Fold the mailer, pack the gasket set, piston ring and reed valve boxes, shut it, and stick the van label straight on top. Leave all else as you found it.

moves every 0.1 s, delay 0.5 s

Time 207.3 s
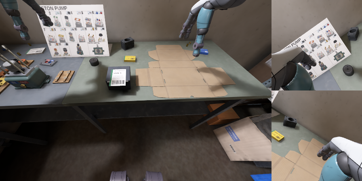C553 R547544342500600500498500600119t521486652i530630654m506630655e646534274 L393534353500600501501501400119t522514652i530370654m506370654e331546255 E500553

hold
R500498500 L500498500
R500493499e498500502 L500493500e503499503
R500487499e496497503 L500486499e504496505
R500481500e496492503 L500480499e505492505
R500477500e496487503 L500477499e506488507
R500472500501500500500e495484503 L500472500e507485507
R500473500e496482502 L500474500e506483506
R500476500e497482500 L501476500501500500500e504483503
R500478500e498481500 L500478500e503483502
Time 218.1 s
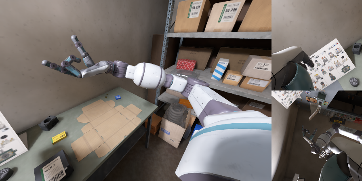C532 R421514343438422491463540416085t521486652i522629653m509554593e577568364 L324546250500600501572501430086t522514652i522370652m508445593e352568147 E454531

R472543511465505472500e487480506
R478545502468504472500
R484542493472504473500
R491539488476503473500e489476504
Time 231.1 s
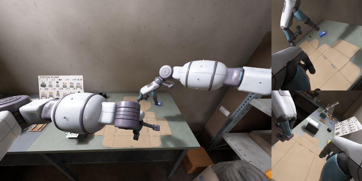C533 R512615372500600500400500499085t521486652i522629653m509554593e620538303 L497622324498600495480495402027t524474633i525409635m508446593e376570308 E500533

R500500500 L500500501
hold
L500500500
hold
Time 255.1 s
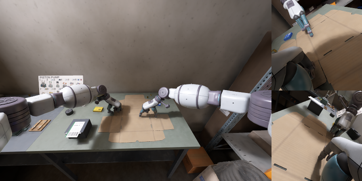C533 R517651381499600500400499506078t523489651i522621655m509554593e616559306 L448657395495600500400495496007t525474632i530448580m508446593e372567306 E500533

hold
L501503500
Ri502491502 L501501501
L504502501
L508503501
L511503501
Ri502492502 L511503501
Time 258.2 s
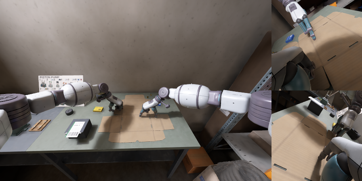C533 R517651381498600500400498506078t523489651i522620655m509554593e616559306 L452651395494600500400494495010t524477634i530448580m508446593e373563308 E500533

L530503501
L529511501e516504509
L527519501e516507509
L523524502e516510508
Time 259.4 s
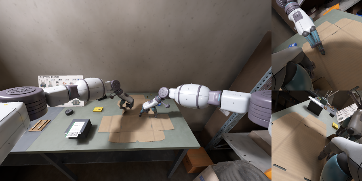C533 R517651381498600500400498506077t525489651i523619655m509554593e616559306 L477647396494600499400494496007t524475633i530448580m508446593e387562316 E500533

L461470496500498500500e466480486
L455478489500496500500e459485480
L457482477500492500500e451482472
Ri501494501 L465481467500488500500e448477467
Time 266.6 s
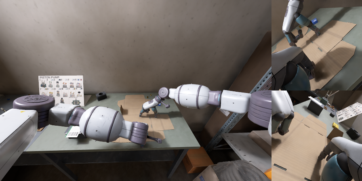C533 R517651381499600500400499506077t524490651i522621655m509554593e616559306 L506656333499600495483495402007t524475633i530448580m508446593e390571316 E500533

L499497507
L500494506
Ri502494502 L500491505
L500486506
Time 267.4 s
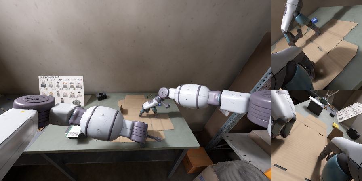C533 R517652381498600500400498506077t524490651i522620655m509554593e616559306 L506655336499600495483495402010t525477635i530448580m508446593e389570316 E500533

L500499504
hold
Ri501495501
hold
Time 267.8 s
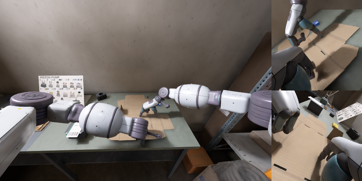C533 R517651381498600500400498506077t524490651i522620655m509554593e616559306 L506650337499600495483495402010t525478635i530448580m508446593e389567316 E500533

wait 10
Ri502494501
hold
hold
Ri501494502
Ri501493502
hold
hold
hold
Ri502495501
L500497506
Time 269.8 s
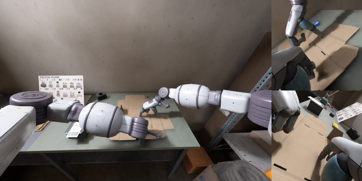C533 R517651381499600500400499506077t524490651i522620655m509554593e616559306 L506650337499600495483495402010t525478635i530448580m508446593e389567316 E500533

Ri502496501 L500489510
L500481516
Ri501496501 L499479522
Ri501497501 L499481527
L499486530e500485502
L499492532e501488502
Ri502498500 L499500533e503494502
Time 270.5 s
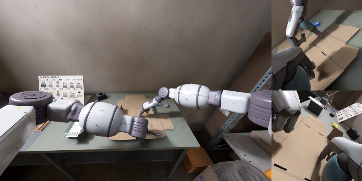C533 R517651381499600500400499506077t524490651i522620655m509554593e616559306 L506648338499600495482495402011t525478635i530448580m508446593e389565317 E500533

Ri502499500 L500508529
L500509519
Ri502499500
hold
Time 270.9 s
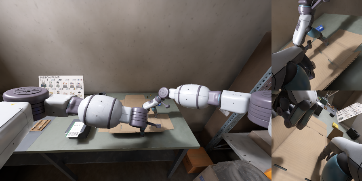C533 R518652382499600501400499506077t523490651i521620655m509554593e616559307 L506640347499600495482495402010t525478634i530448580m508446593e388559318 E500533

Ri502498501
hold
Ri502497501
hold
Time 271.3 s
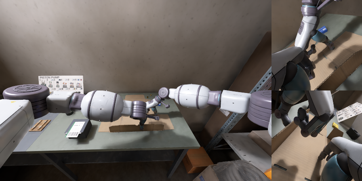C533 R517651381499600500400499506077t524490651i522621655m509554593e616559306 L506641355499600495483495402008t524476633i530448580m508446593e389559317 E500533

hold
hold
Ri501496501
hold
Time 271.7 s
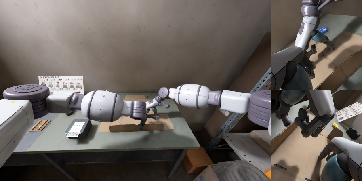C533 R517651381499600500400499507077t524490651i522621655m509554593e616559306 L506641355499600495483495402008t525476634i530448580m508446593e389560318 E500533

hold
Ri502495501 L481506503
L463510505e468499484
L450510509e459497478
Ri501494502 L452505513e462494478
Ri501494502 L459506520499500500500e470496481
Ri501493502 L468508520e479498486
L478502499e481497487
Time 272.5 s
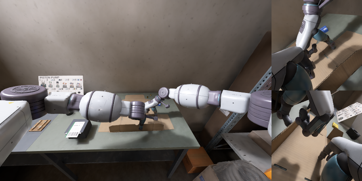C533 R517651381499600500400499506077t524490651i522621655m509554593e615559306 L499643355499600495483495402009t525476634i530448580m508446593e383560315 E500533

Ri502495501 L483494473e478497484
L481495462503501500500e473500479
Ri501496500 L473503466505501499500e468504472
Ri501497500 L462508476507502498500e460506462
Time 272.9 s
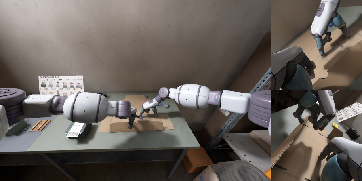C533 R517651381498600501400498506077t524490651i522620656m509554593e616559306 L484645361499600495483495402009t526476634i530448580m508446593e372558308 E500533

Ri501497501 L453507486509503498500e454504453
Ri501496501 L450506494509505498500e454502449
L455504500509507498500e460499451
L473502513505512498500e475493468
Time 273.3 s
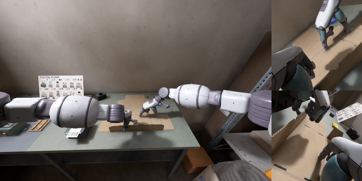C533 R517651381498600500400498506077t524490651i522620655m509554593e616559306 L475644349499600499482499402008t525475633i530448580m508446593e361558300 E500533

Ri501496501 L492498524502517499500e491487489
Ri502495501 L505496528500520500500e502483505
L510496524499521500500e506481511
L513496521499521499500e509479515
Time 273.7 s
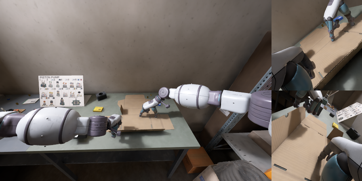C533 R518651381498600500400498506077t524490651i522620655m509554593e616559306 L457645346503599511476512404007t524475633i530448580m508446593e344559280 E500533

L516496519499520499500
Ri501494502 L520496517500520500500
L523496515500520500500
Ri501493502 L526497511499521500500
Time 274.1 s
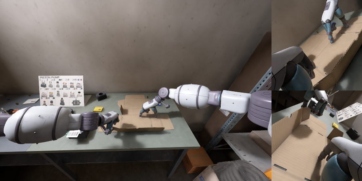C533 R517651381498600500400498506077t524490651i522620655m509554593e616559306 L456644354506599512452513413008t524475633i530448580m508446593e342553279 E500533

L528498507499520500500e531464531
Ri502495501 L528499502499519500500e531470528
L526501497499517500500e529477524
Ri501496500 L526502493499516500500e523488519
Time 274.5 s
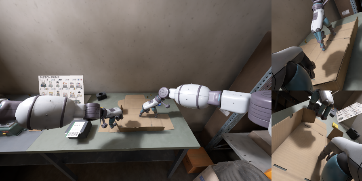C533 R517651381498600500400498506077t524490651i522619655m509554593e616559306 L464642360509599511430514430008t524475633i530448580m508446593e349544288 E500533

Ri501497500 L528503487499517500500e511514511
Ri501497501 L528504481499517499500e502532505
L523506479499516499500
Ri501495501 L520503486500514499500
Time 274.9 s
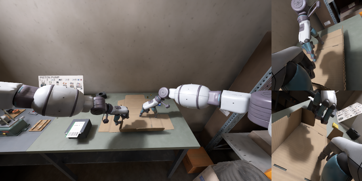C533 R517651381498600500400498506077t525490651i522619655m509554593e616559306 L475642361512599507414514451008t524475633i530448580m508446593e361532299 E500533

L522495501500513500500
Ri502496501 L512487514499511500500
L486483522499508501500
L461482524499506502500e481506484
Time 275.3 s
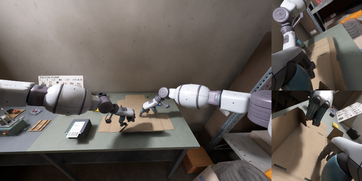C533 R517651381498600500400498506077t524490651i522620655m509554593e616559306 L485643354513599504405514471008t524475633i530448580m508446593e364539302 E500533

Ri501495501 L449481525499505502500e479501482
L449482523499504503500e482498484
Ri501496501 L449486522499504505500e485497486
L448489519499503507500e487493487
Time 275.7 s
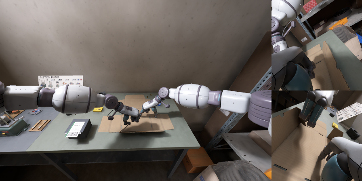C533 R517651381499600500400499506077t525490651i523620655m509554593e616559306 L488638357512599502402513486007t524475633i530448580m508446593e364547303 E500533

L445494516499503508500e488491488
L444500513499502509500e489492489
L443505510499502508500e488495487
Ri501497501 L445510508499501507500e489499488
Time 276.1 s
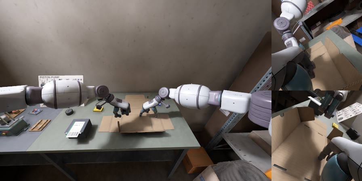C533 R517651381498600500400498506077t524490651i522620655m509554593e616559306 L468631366509600501401509492007t524475633i530448580m508446593e357547296 E500533

L446520504e487505485
L457523501
Ri501498500 L476515501
L494505501
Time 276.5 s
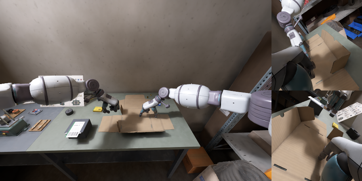C533 R517651381498600500400498506077t524490651i522620655m509554593e616559306 L445630371499600500400499496007t524475633i530448580m508446593e352545291 E500533

Ri501500500
hold
hold
Ri501498500
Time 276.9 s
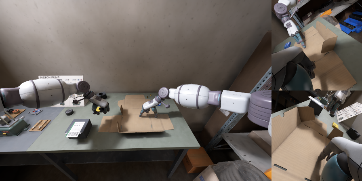C533 R518652381498600500400498506077t524490651i522620655m509554593e616559306 L428637372496600500400496496007t524475633i530448580m508446593e347548286 E500533

hold
hold
hold
Ri501497501
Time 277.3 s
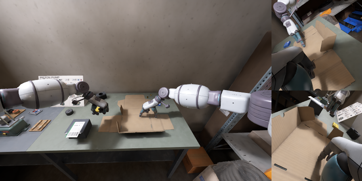C533 R517652381499600500400499506077t524490651i522621655m509554593e616559306 L428637371495600500400495496007t524475633i530448580m508446593e347548286 E500533

hold
Ri501496501
Ri501495501
hold
Ri501494502
hold
Ri501494502
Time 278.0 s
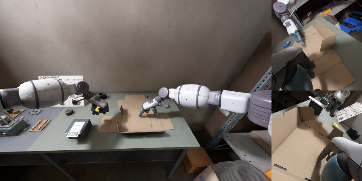C533 R517652381498600500400498506077t524490651i522620655m509554593e616559306 L428637371495600500400495496007t524475633i530448580m508446593e347547286 E500533

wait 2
Ri502496500
Ri502497500
Ri501498500
hold
Ri501497501
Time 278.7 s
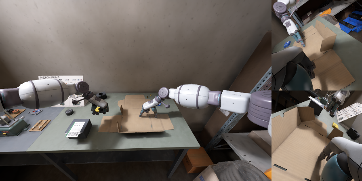C533 R517652381498600500400498506077t524490651i522619656m509554593e616559306 L428637371495600500400495496007t524475633i530448580m508446593e347547286 E500533

Ri501496501
hold
hold
Ri501495501
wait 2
Ri502495501
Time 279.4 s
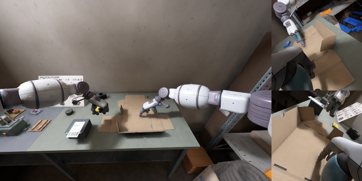C533 R517652381498600500400498506077t524490651i522620655m509554593e616559306 L428637371495600500400495496007t524475633i530448580m508446593e347547286 E500533

Ri502494501
Ri502494502
hold
Ri501493502
hold
Ri501494501
Ri501495501
hold
Ri501496501 L500504501
L499518501
L498534500500501500500e503513503
Ri502497500 L497543499e505516505
L497541500
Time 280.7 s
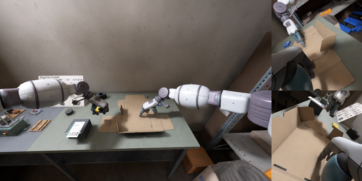C533 R517652381498600500400498506077t525490651i522620655m509554593e616559306 L428637371495600500400495496007t524475633i530448580m508446593e347547286 E500533

L499532500
Ri501497501 L501523500
Ri501496501 L504512501
Ri501495502 L507506501
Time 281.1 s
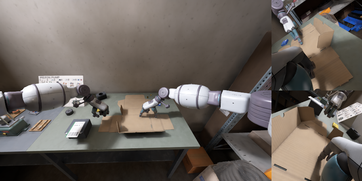C533 R517651381498600500400498506077t524490651i522620655m509554593e616559306 L427647371495600500400495497007t524475633i530448580m508446593e348552287 E500533

L510502501
Ri501494501 L510502501
L507500502
Ri501495501 L505498501
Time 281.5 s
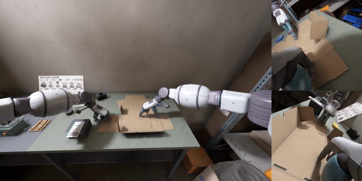C533 R517652381498600500400498506077t525490651i522620655m509554593e616559306 L428657371495600500400495497007t524475633i530448580m508446593e350557288 E500533

L504496501e500494501
L502494501
L497495501
L492498501
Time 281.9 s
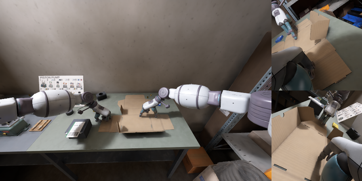C533 R517652381498600500400498506077t524489651i522620655m509554593e616559306 L430657371495600500400495497009t524477634i530448580m508446593e351557289 E500533

L492505501
Ri501496501 L495510501
L500509501
L504505502
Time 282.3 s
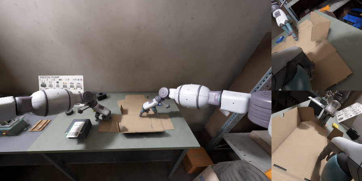C533 R517651381498600500400498506077t524489651i522620655m509554593e616559306 L430655371495600500400495497009t524476634i530448580m508446593e350555289 E500533

L508502502
L510502501
Ri502497501 L508500501
L505497501
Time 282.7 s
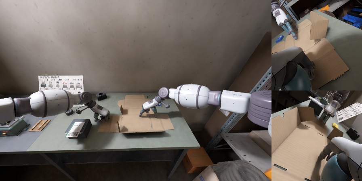C533 R517651381498600500400498506077t524490651i522620655m509554593e616559306 L428657371495600500400495497007t524475633i530448580m508446593e350557288 E500533

L504494501
Ri501498500 L504490501500500499500e499493500
Ri501499500 L504485501500500493500
L505480501500500485500
